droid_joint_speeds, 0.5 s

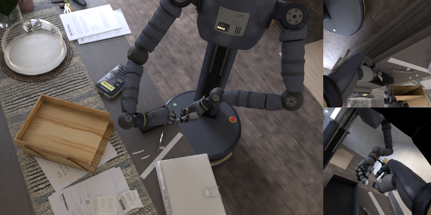R joints 30 26 -32 59 -69 106 74, 415 -145 86, -33 57 -75, -38 65 66, 4, tips 15 33 124, 16 60 125, 6 44 74, -10 40 66, -21 39 60. L joints 46 20 -105 101 8 -39 -112, 384 -114 33, 59 -79 -18, 28 -1 96, 0, tips 8 -50 122, 19 -40 122, 6 -44 67, -10 -42 59, -22 -40 53. Torso joints 758. Camera 1285 -43 1433, -56 -10 -82, -26 96 7

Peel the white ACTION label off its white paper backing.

[-0.01, 0.01, 0.01, 0.00, 0.02, -0.01, 0.04, 0.96, 0.000, 0.000, 0.000, 0.000, 0.000, 0.000, 0.000, 0.000, 0.000, 0.000, 0.000, 0.000, 0.000, 0.000, 0.000, 0.00, 0.00, 0.00, 0.00, 0.00, 0.00, 0.00, 1.00, 0.000, 0.000, 0.000, 0.000, 0.000, 0.000, 0.000, 0.001, 0.011, 0.000, 0.002, 0.007, 0.001, 0.002, 0.010, 0.000]
